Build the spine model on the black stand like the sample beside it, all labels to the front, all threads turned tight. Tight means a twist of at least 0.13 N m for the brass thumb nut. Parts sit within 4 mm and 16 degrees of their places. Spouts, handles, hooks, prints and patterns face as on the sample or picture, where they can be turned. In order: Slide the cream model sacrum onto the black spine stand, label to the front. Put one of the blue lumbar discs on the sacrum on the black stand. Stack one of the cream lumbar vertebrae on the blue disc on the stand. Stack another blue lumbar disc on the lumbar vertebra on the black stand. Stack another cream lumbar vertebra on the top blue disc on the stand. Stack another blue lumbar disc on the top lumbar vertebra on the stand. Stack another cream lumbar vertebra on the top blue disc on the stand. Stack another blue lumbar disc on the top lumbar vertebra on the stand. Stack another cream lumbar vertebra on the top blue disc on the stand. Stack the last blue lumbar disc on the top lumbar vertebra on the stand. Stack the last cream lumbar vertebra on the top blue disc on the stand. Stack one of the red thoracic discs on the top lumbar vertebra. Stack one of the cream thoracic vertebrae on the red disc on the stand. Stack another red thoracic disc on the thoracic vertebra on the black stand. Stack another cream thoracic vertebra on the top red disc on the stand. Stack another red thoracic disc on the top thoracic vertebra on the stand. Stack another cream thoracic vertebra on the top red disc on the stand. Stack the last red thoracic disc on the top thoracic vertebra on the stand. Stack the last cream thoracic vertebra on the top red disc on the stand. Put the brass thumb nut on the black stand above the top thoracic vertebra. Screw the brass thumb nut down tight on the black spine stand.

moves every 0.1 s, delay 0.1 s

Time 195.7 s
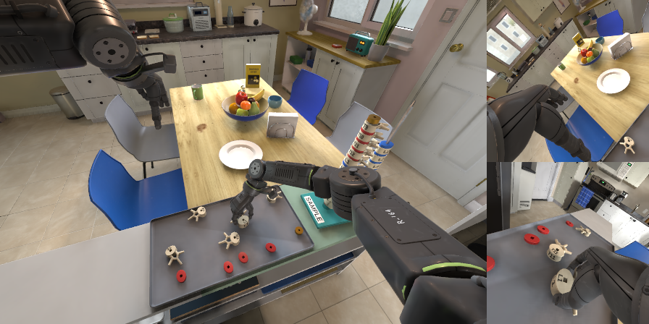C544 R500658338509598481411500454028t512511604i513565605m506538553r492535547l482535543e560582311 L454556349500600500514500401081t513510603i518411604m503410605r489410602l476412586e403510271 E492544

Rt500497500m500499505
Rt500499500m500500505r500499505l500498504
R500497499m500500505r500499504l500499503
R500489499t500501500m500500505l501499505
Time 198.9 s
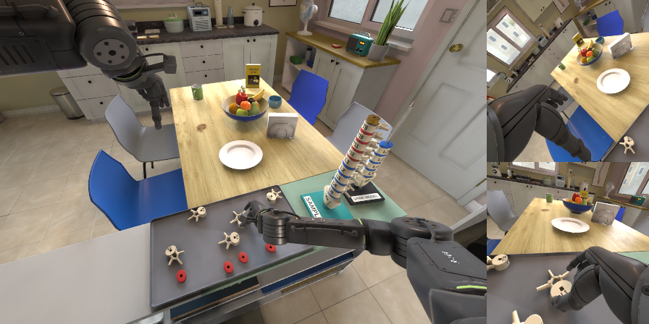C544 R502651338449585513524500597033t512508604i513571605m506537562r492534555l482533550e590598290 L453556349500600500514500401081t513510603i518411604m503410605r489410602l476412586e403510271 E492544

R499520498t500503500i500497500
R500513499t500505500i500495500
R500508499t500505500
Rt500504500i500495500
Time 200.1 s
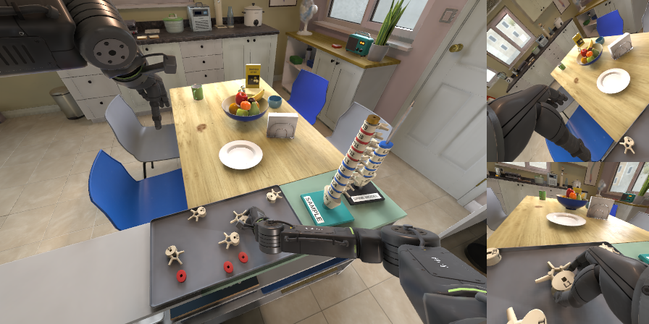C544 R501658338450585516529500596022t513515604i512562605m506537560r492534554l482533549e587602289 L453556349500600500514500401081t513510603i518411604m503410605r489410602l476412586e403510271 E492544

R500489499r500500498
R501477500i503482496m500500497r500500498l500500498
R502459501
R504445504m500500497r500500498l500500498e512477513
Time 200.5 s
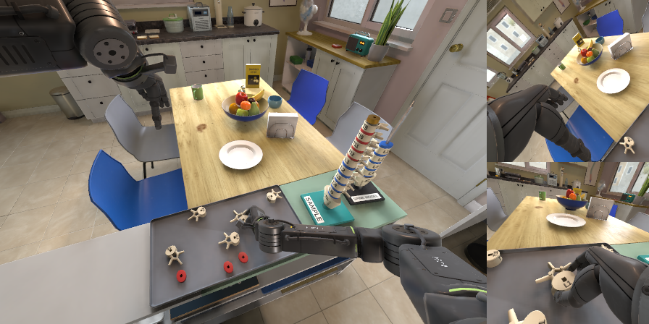C544 R501656338449585516529500596021t513515604i512562605m506537557r492534552l483533547e588601289 L453556349500600500514500401081t513510603i518411604m503410605r489410602l476412586e403510271 E492544

R507432508e514470516
R510423512500501500500m500500498r500500498l500501498e515465517
R515419517e516461516
R520418520500502500500m500501498r500501498e517459513
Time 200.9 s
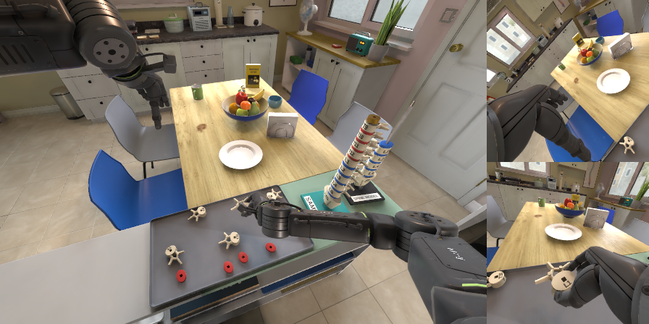C544 R503637340450585516529499596021t512515604i513562605m506537554r492533549l482533545e592593293 L453556349500600500514500401081t513510603i518411604m503410605r489410602l476412586e403510271 E492544

R525420524500503500500e518457511
R529422526500504500500e519456508
R534425528500505500500e521450505
R539427529500505500500e523442501
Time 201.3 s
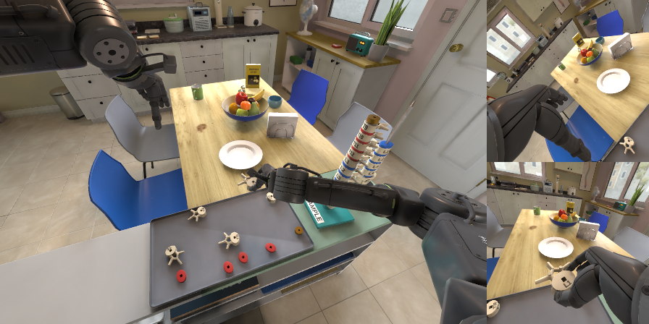C544 R510612348450585517532500595022t512515604i513562605m506538552r492534548l482534544e598580297 L453556349500600500514500401081t513510603i518411604m503410605r489410602l476412586e403510271 E492544

R543430531500506500500e523446496
R547432531500507500500r499501499l500501499e522456491
R552436531500508500500e519461488
R555439530500508500500e518466486
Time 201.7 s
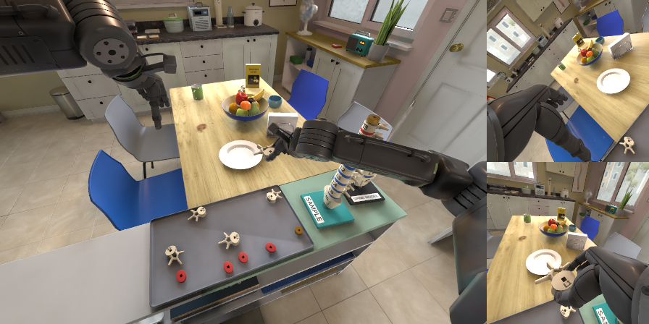C544 R523590358451585520538500592022t512515604i513562605m506538552r492535548l482534543e605563296 L453556349500600500514500401081t513510603i518411604m503410605r489410602l476412586e403510271 E492544

R560443528500508500500e518470484
R563446526500509500500e515476483
R567450524501509500500
R570454522501510500500
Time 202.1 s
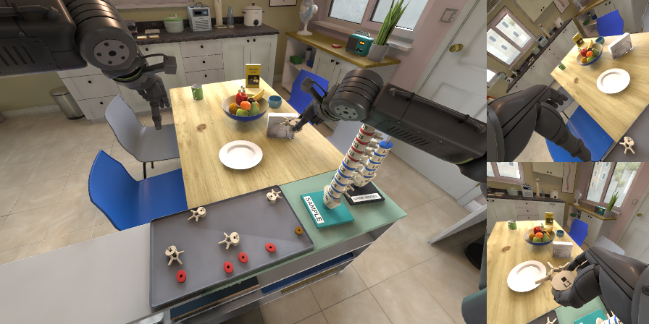C544 R541572367453585524546500589022t512515604i513562605m506538552r491535547l482535543e610553291 L453556349500600500514500401081t513510603i518411604m503410605r489410602l476412586e403510271 E492544

R574459519501510500500
R577463516500511500500
R580469513500511500500
R581474510500511500500
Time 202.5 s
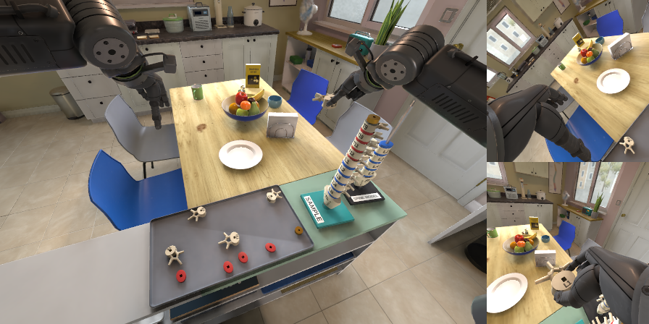C544 R564558374456585529555500583022t512515604i513562605m506538552r491535547l482535543e614549286 L453556349500600500514500401081t513510603i518411604m503410605r489410602l476412586e403510271 E492544

R583479506501512500500t503519496r500501500
R584485502501512499500e510495483
R584492499501512499500
R582499497500511499500
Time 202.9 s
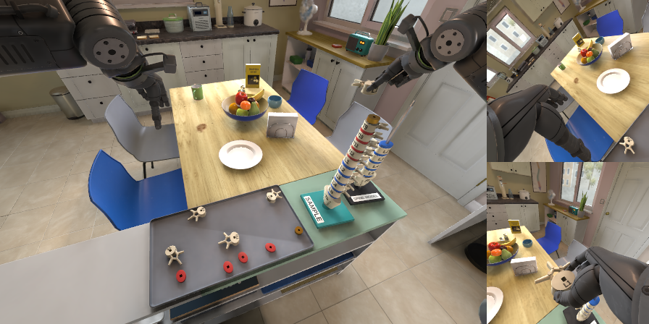C544 R590551378459585534565501576022t513515604i513562605m506538552r491536547l482535543e618548281 L453556349500600500514500401081t513510603i518411604m503410605r489410602l476412586e403510271 E492544

R573507497500510499500
R561512498500508499500
R545514500500507499500
R531514501
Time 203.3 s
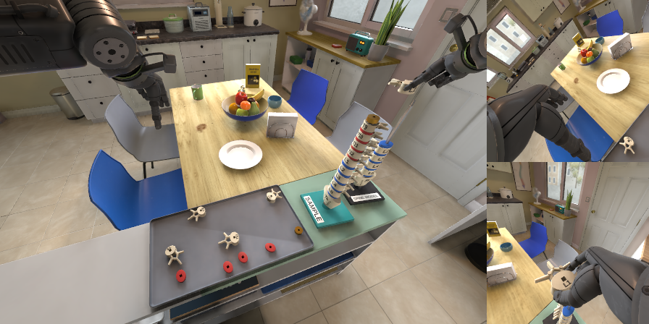C544 R615552378463585538573500569022t514516604i513562605m506538552r491536547l482535543e620548276 L453556349500600500514500401081t513510603i518411604m503410605r489410602l476412586e403510271 E492544

R517509501
R508505500
hold
hold
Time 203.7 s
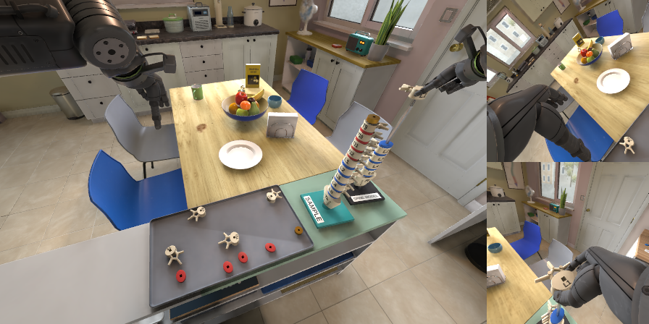C544 R623555378465585539575500566022t514516604i513562605m506538552r491536547l482535543e621549275 L453556349500600500514500401081t513510603i518411604m503410605r489410602l476412586e402510271 E492544

hold
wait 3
R497498498
Rt500518496
hold
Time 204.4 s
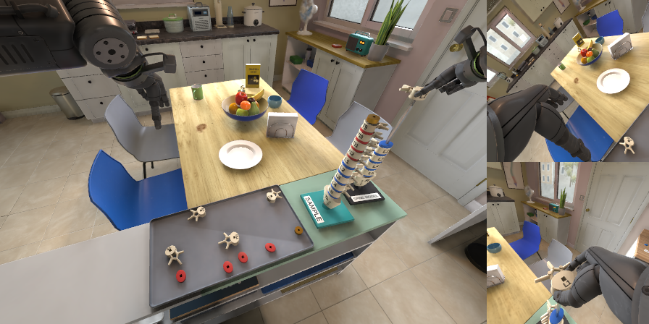C544 R623556378465585540575500566022t514516604i513562605m506538552r491536547l482535543e621549275 L453556349500600500514500401081t513510603i518411604m503410605r489410602l476412586e403510271 E492544

hold
R499498499
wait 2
R499501498501500501500
R499504498501499501500
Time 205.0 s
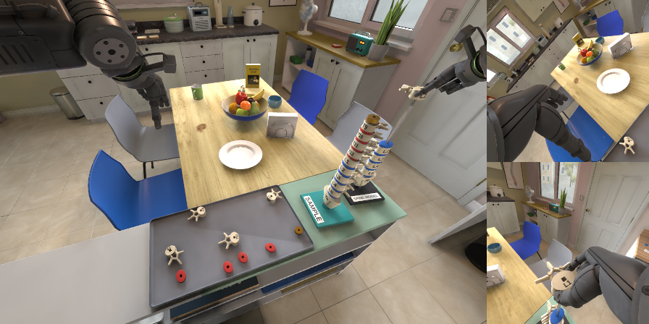C544 R623555378465585540575500566022t513516604i513562605m506538552r491536547l482535543e621549275 L453556349500600500514500401081t513510603i518411604m503410605r489410602l476412586e403510271 E492544

R500507498
R500508499
R499510499
R498512499
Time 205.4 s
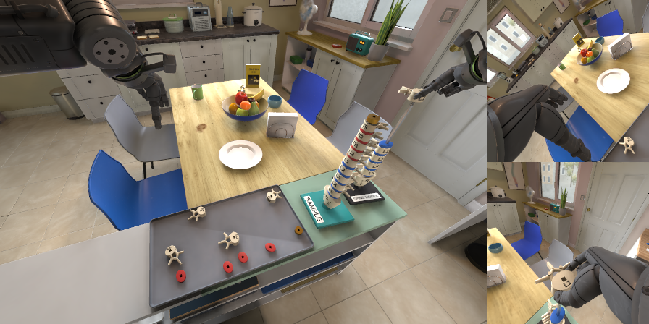C544 R623557378464584540575500567022t513516604i513562605m506538552r491536547l482535543e621549274 L453556349500600500514500401081t513510603i518411604m503410605r489410602l476412586e403510271 E492544

R498514498
R499516498
R500521498
R500528498
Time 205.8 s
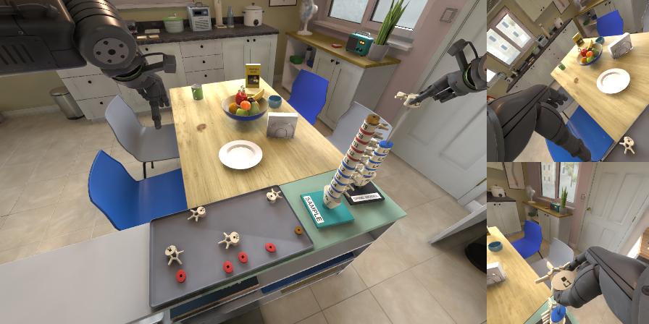C544 R623562378464584540575500567022t513516604i513562605m506538552r491536547l482535543e622551273 L453556349500600500514500401081t513510603i518411604m503410605r489410602l476412586e403510271 E492544

R499541499
R499552499
R499558498
R499557498t503518496
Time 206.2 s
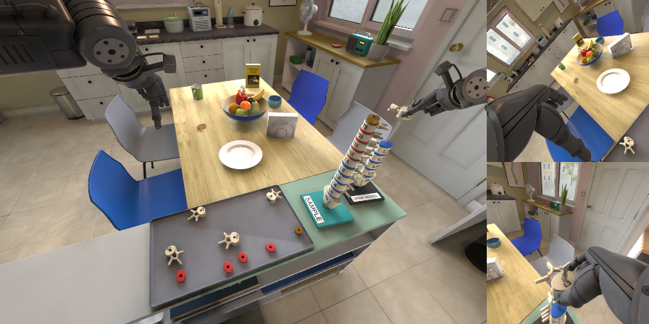C544 R623573379464584540575500567022t512516604i513562605m506538552r491536547l482535543e623553271 L453556349500600500514500401081t513510603i518411604m503410605r489410602l476412586e403510271 E492544

R499549498
R499540498
R499529498
R499521498t501514497i501486497
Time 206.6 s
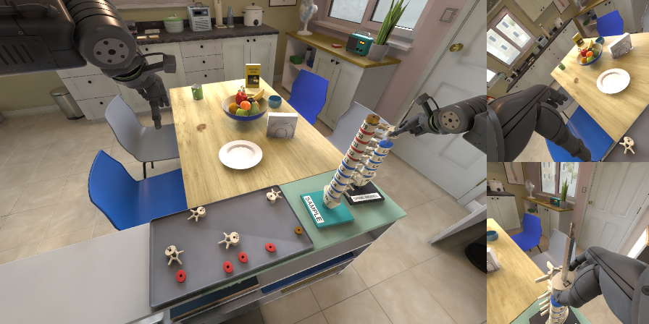C544 R623590378464584540575500567022t514515604i513562605m506538552r491536547l482535543e624555269 L453556349500600500514500401081t513510603i518411604m503410605r489410602l476412586e402510271 E492544

R499513499t500505499i500495499
Rt500499500i500501500
R499502499t500499500
Rt500498500i501502500
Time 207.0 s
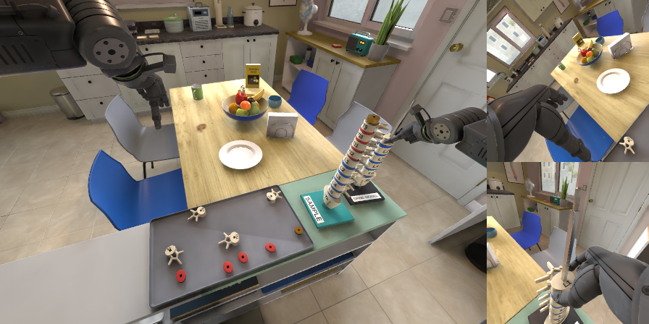C544 R623596378464584540575500567023t514514604i513563605m506538552r491536547l482535543e623557269 L453556349500600500514500401081t513510603i518411604m503410605r489410602l476412586e403510271 E492544

Rt500498500i500502500
Rt500496500i500504500
Rt500497500m500500501r500500501l500500501
Rt500499500m500499505r500500503l500499503
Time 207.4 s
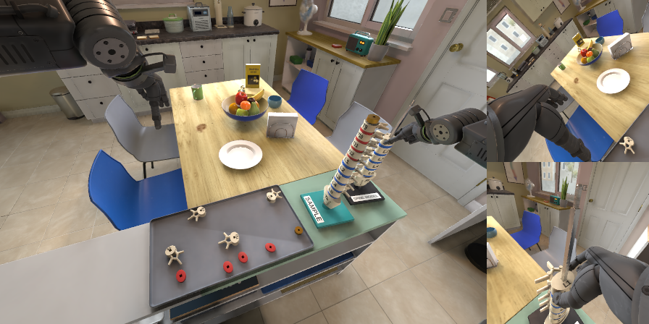C544 R623596378464584540575500567027t513512605i513565605m506538552r491536547l482535543e624557269 L453556349500600500514500401081t513510603i518411604m503410605r489410602l476412586e403510271 E492544

R499497498m500498506r500499503
R499490497500502500500t499500500m500499506r500498505l501498504
R500484494500504500500t499501500m499500506r500498506l501499505
R501483483500510500500t500506500i500495500m499500504
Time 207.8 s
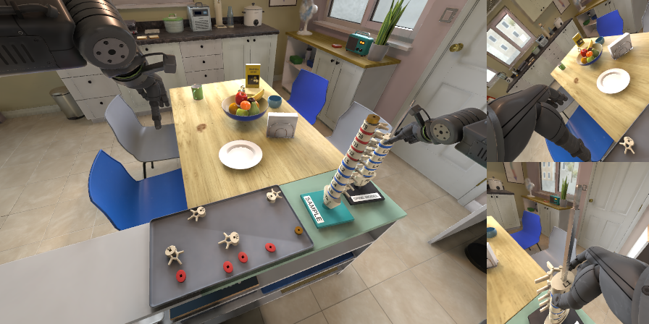C544 R623596378464584540575500566029t513510604i513567605m506536558r491535551l482534546e624556269 L453556349500600500514500401081t513510603i518411604m503410605r489410602l476412586e403510271 E492544

R501488468499514499500t500502500i500498500
R499496449498508498500t500506499i500494499
R495504434497498498500t499499500i499501500
R487512425495485498500e512482436
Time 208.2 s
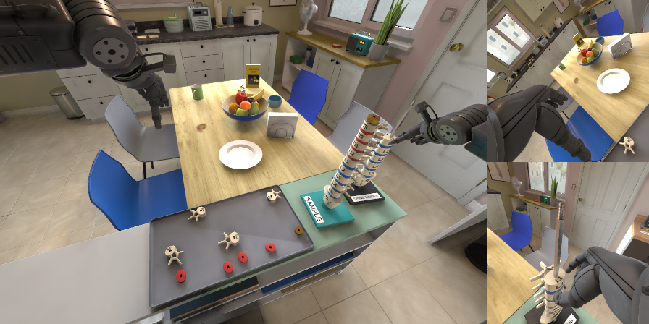C544 R624592371470585543582500558023t513514604i513564605m505536562r491534555l482533550e626554262 L453556349500600500514500401081t513510603i518411604m503410605r489410602l476412586e403510271 E492544

R479518421494476498500e507483432
R469523423493468497500t500499500i500501500e502485437
R460526427493463497500e498484448
R451528433493459496500e496484460
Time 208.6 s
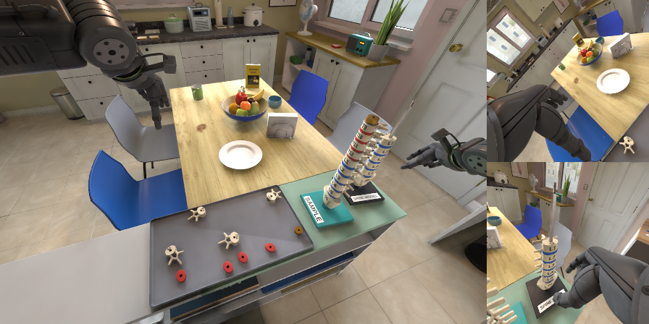C544 R619597348465588532569501572025t512513605i512566605m505536562r491534555l482533550e629548242 L453556349500600500514500401081t513510603i518411604m503410605r489410602l476412586e402510272 E492544

R444528439493456496500e496487471
R438529446495455495500e497493484
R433530452496454495500e499498496
R428530458497454496500e501504509
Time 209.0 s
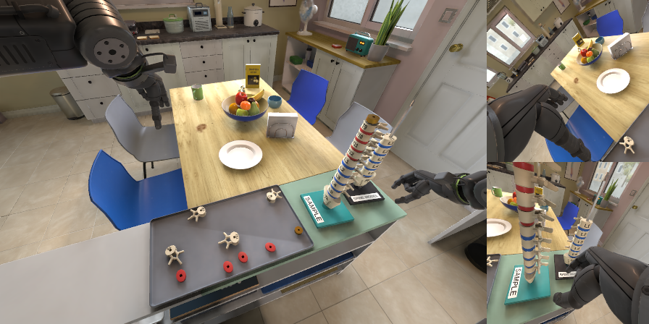C544 R603606327461592509531504595025t512513604i513566605m505536562r491534555l482533550e628544230 L453556349500600500514500401081t513510603i518411604m503410605r489410602l476412586e403510272 E492544

R424530463498453497500
R421530469499454498500
R419530474500454500500
R417530479500455502500
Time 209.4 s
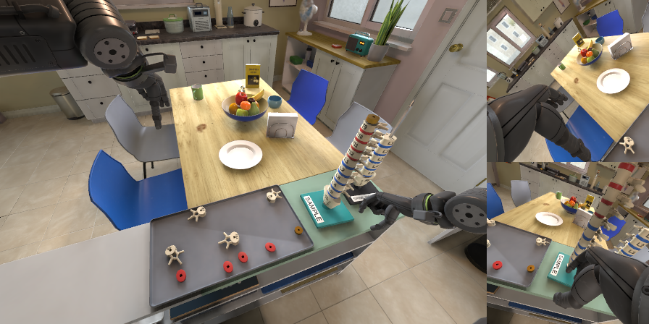C544 R580616315466593488483506598025t512513604i513566605m505536562r491534555l482533550e628545234 L453556350500600500514500401081t513510603i518411604m503410605r489410602l476412586e403510272 E492544

R415530482500455503500
R415530486499456504500
R414529489499457505500
R413528493498458506500e469544586
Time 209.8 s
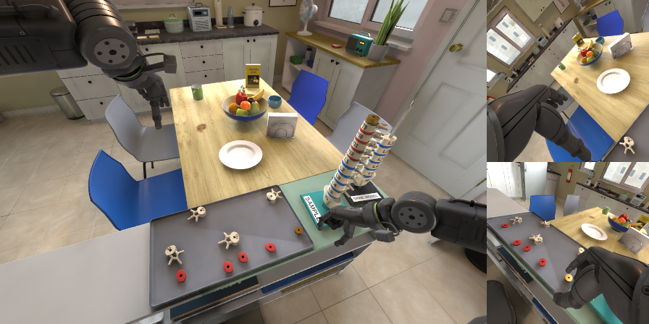C544 R555625308474593473439506579025t512513604i513566605m505536562r491534555l482533550e628554253 L453556349500600500514500401081t513510603i518411604m503410605r489410602l476412586e403510272 E492544

R413527495498460506500e456545587
R413527498498461505500e444544585
R413527500498463504500e433544579
R414526503498465504500e423542571
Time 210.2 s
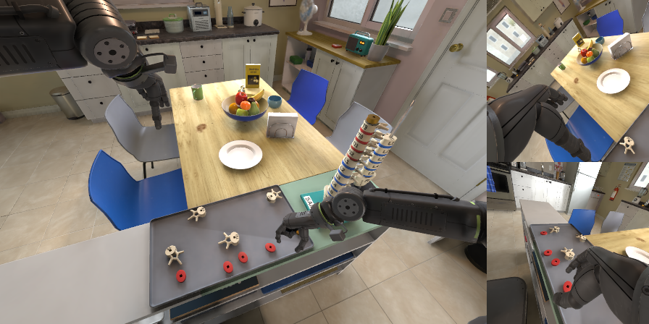C544 R529635306484590461410503544025t512513604i513566605m505536562r491534555l482533550e617568280 L453556349500600500514500401081t513510603i518411604m503410605r489410602l476412586e403510272 E492544

R416525504499469503500
R425522504500474502500
R435520503501479501500
R450517500501485501500
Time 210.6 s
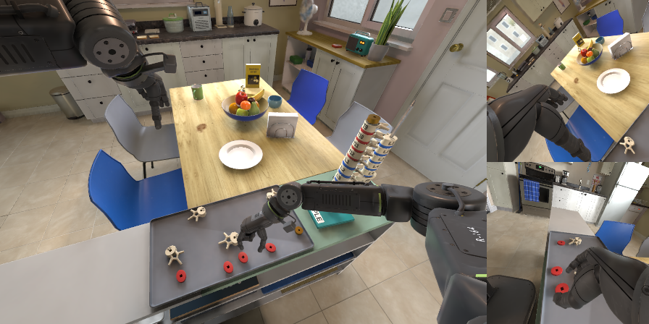C544 R503643307496589455400501510025t512513604i513566605m505536562r491534555l482533550e593580300 L453556349500600500514500401081t513510603i518411604m503410605r489410602l476412586e403510271 E492544

R464515497502490501500
R478510497
R489506497
R496503498
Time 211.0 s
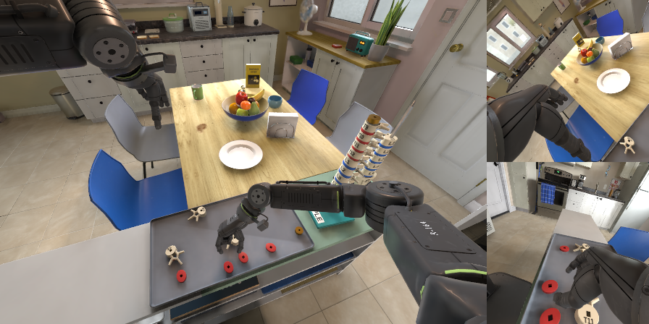C544 R490648307502589455400500495025t512513604i513566605m505536562r491534555l482533550e578586305 L454556349500600500514500401081t513510603i518411604m503410605r489410602l476412586e403510271 E492544

hold
hold
hold
hold
hold
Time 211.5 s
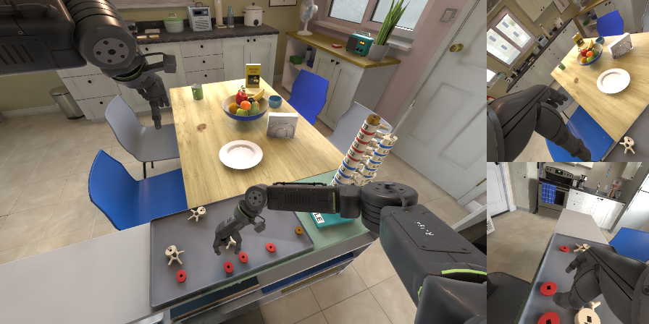C544 R489649307502590456400500495025t512513604i513566605m505536562r491534555l482533550e577586305 L453556349500600500514500401081t513510603i518411604m503410605r489410602l476412586e403510271 E492544

R501500499
R502500499
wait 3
R501507492
R501516484500499500500e499505497
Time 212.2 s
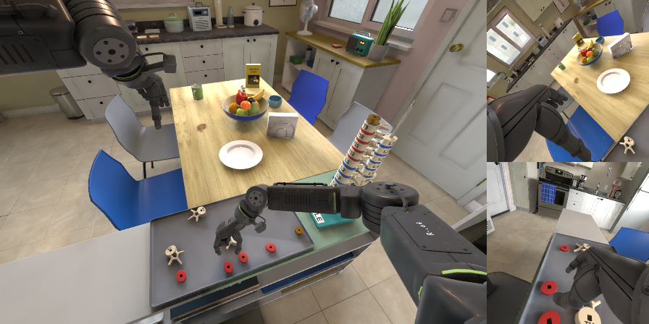C544 R489649307502590456400500495025t512513604i513566605m505536562r491534555l482533550e577587305 L453556349500600500514500401081t513510603i518411604m503410605r489410602l476412586e403510271 E492544

R502524481
R501527483
R501525488
R500520493t500503500i500497500
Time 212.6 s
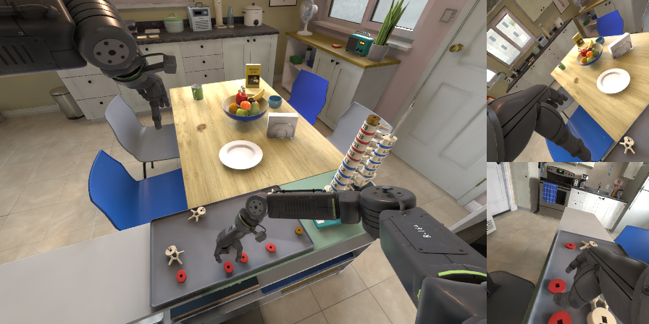C544 R490655303502590456400500494025t512513604i513566605m505536562r491534555l482533550e577589304 L453556349500600500514500401081t513510603i518411604m503410605r489410602l476412586e403510271 E492544

R500513497t500505500i500495500
R500507499t500505500i500495500
Rt500505500i500495500
Ri500495500
